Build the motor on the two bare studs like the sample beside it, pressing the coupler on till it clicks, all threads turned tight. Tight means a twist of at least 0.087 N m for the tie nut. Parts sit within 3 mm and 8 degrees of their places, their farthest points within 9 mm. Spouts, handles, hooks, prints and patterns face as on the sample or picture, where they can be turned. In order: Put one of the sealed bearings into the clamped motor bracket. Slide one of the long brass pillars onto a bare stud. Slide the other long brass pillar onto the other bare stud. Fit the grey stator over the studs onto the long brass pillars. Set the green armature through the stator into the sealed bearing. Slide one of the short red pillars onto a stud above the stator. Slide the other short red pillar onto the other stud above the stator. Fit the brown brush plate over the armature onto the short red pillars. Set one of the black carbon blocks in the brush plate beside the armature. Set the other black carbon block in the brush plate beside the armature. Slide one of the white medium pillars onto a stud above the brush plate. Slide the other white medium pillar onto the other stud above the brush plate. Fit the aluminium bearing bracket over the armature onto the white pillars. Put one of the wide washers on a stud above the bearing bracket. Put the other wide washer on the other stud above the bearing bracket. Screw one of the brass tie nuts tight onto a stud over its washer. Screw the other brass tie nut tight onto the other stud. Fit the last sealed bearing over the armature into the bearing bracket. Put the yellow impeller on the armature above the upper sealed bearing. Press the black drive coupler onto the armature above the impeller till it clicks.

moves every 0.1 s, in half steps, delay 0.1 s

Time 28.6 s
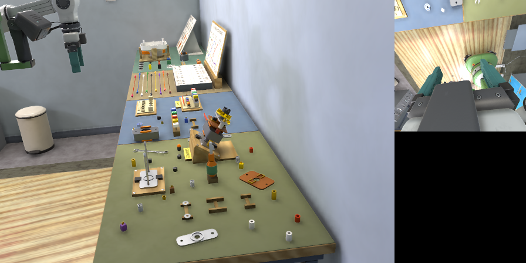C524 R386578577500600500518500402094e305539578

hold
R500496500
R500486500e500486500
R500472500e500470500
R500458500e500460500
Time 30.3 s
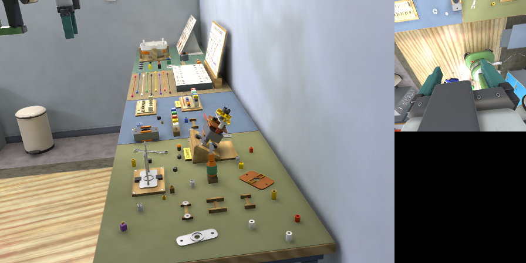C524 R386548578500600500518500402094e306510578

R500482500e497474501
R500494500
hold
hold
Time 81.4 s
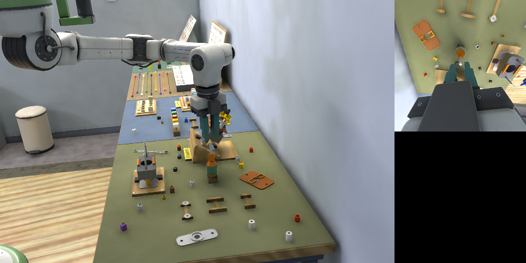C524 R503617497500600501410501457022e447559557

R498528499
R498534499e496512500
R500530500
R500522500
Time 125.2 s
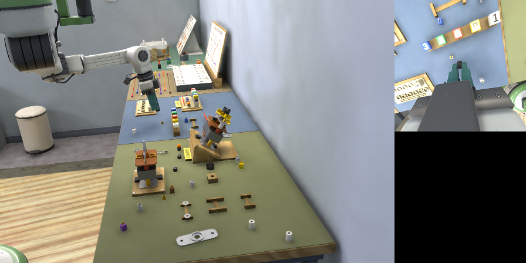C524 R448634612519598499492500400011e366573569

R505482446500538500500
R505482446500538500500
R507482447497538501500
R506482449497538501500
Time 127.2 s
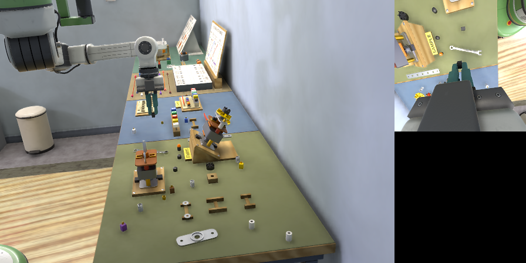C524 R453618555501598482400500495011e371565572

R504490450498536499500
R504490450500536500500
R506490449500538500500e535488509
R506492449500538500500e538488508
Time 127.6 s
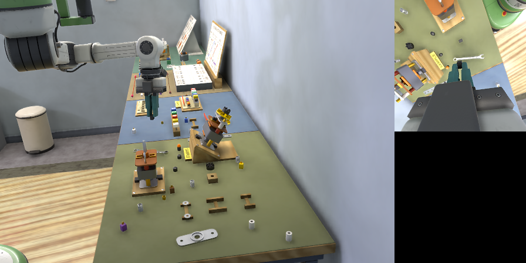C524 R454616544496598482403500523011e376564574

R505492451500538500500e540492506
R504492450500538500500e543492505
R504492450499538502500
R505492451498538499500
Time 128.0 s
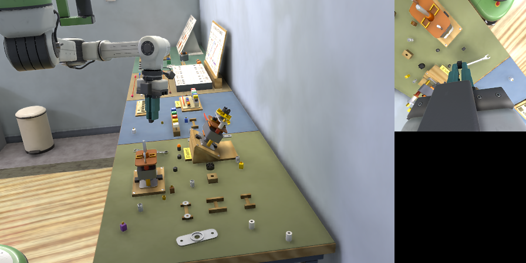C524 R455615533491598484413500550011e385562575

R506494449498538499500
R506494449500538500500
R505494451500538500500
R505494451500538500500
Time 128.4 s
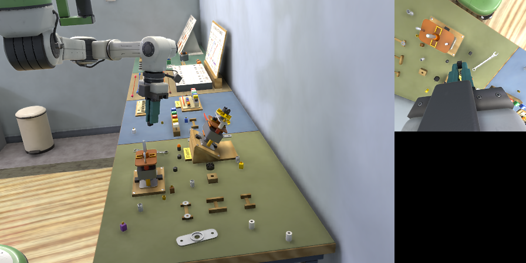C524 R456613522486598487431500573011e396561576

R505494451500538500500
R505496451500538500500
R505496451500536500500
R505498451500536500500
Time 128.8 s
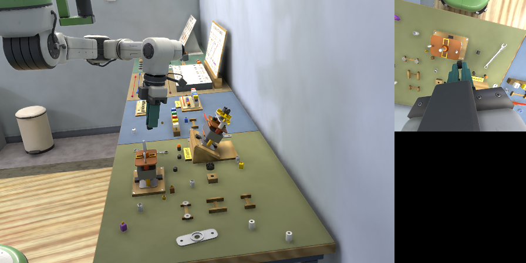C524 R458612512483598491455500589011e408561574

R505500453500538500500e563490485
R506516455500534500500
R506530462500528500500
R502534477498518499500
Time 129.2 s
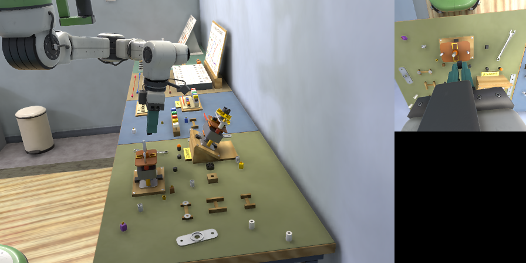C524 R459613502482598497480499598011e422560571

R501530492500508500500
R501518498
hold
hold
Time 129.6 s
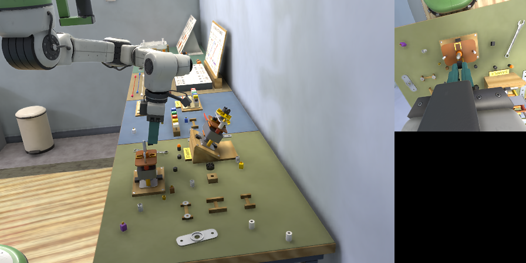C524 R459620499481598498489500599011e425564569

hold
R500508500
R499518502
R499528502
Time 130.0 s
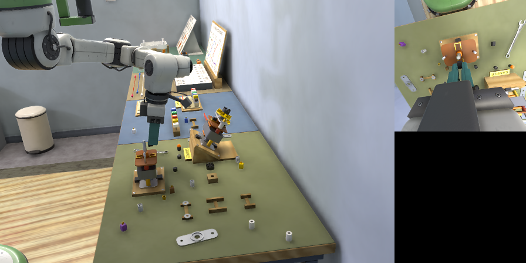C524 R459621499481598498488500599011e425564569

R500532500
R500528500
R500520500
R500514500
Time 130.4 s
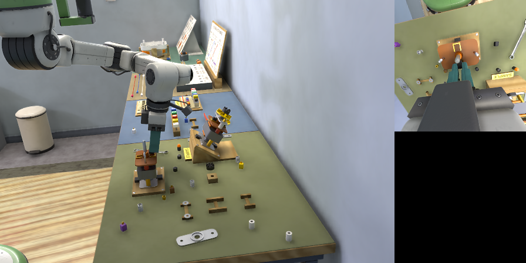C524 R459627499481598498488500599011e424567568

R500512500
R500508500
R500502500
hold
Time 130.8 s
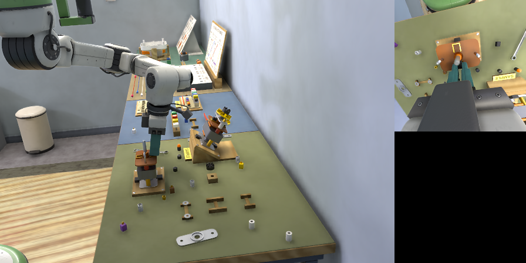C524 R459629499481598498488500599011e423569568

hold
R500500500500500500510
R500500500500500500506
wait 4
R500494500
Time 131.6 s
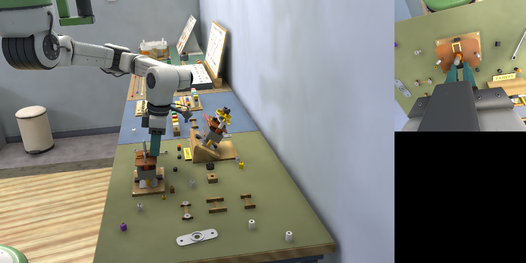C524 R459630499481598498488500599017e423569568

R498486499
R498470499
R500452500
R500440500
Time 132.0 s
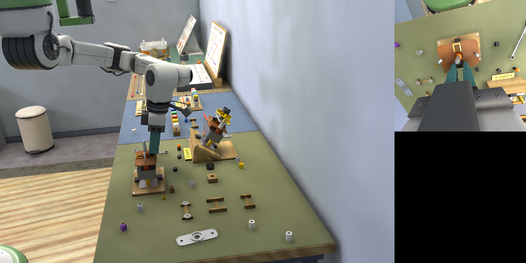C524 R459626499481598498488500599017e424567568

R500436500
R500446500e511462504
R501464498e509464505
R500480500e506474502
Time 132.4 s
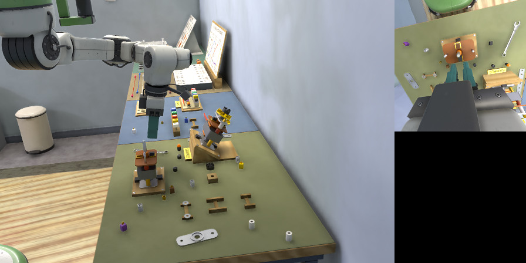C524 R459614499481598498488500599017e426560569

R500492500e501486503
hold
hold
hold
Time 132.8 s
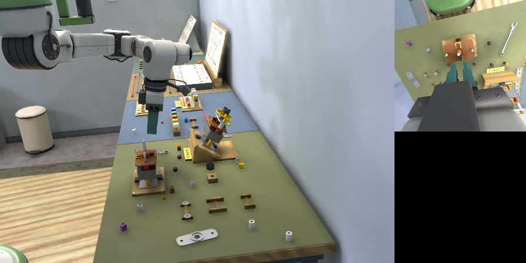C524 R459611499481598498488500599017e426556570

B499500500
B492500500
B482500500
B479501500
B486501500
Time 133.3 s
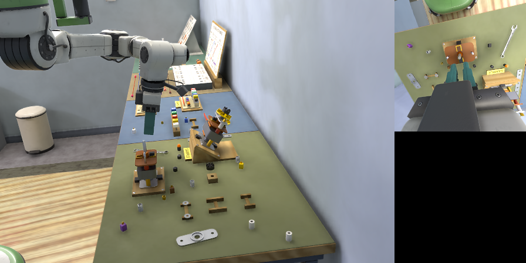C524 R455611498481598498488500599017e423556569

hold
hold
hold
hold
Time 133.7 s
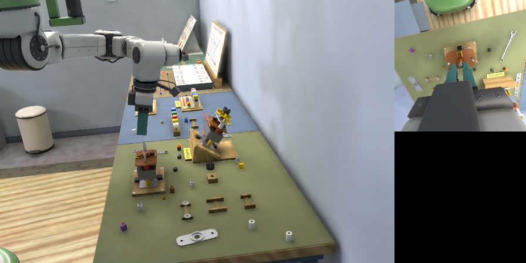C524 R452611498481598498488500599017e419556569

R499498508501500498500
R497500520501502496507
R492508538500504494500
R492520557499506491500
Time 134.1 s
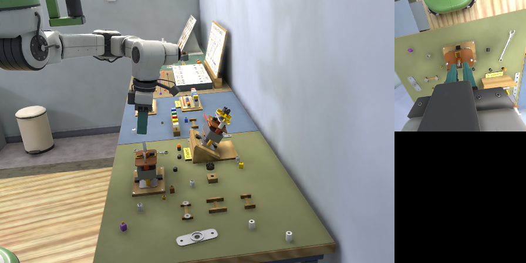C524 R452611500482598499489499599017e417556570

R489536571500506487500
R487552576502506488500
R489564571502506488500
R491574565500506489500
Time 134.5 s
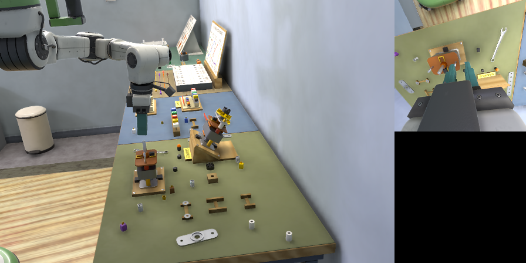C524 R449621516491600500494500600024e394560575

R491580559500506489500
R491580552502504490500
R494576540501504492500
R496568528
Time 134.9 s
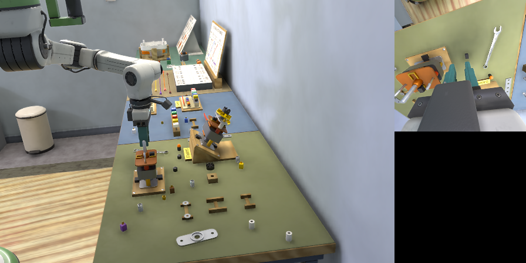C524 R448636527498600500497500600024e382565574

R498550516
R500530506501500498500
R499512502
hold
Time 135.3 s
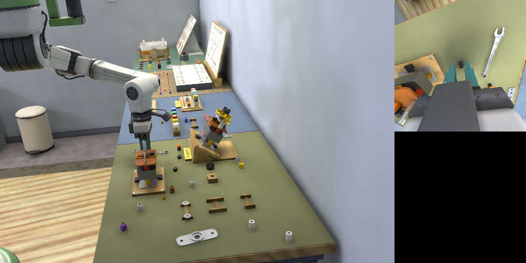C524 R447647531500600500499500600024e378570573

R500500500
hold
R498502499
R498510499500498500500
R501518498
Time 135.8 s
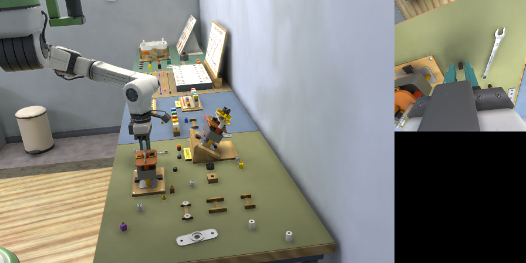C524 R447648531500600500498500600024e377570573

R501522498500498500500
R500520500
R500512500
R500504500
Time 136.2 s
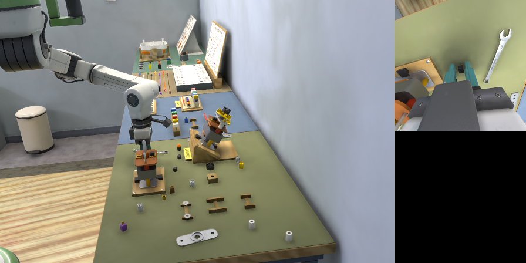C524 R447653531500600500497500600024e378572572

hold
R500500500500500500476
hold
hold
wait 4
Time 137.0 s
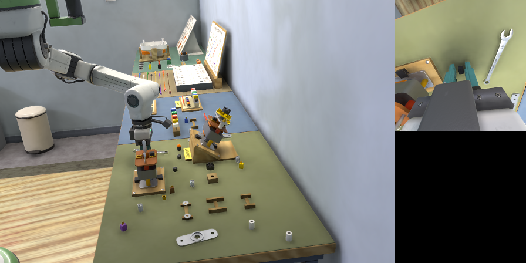C524 R447653531500600500497500600021e378573572

hold
hold
hold
R500498500
R500488500
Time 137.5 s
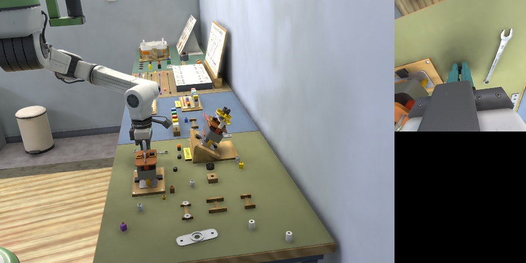C524 R447653531500600500497500600011e378573572

R498474499
R498452495
R499432487
R500418470500498500500
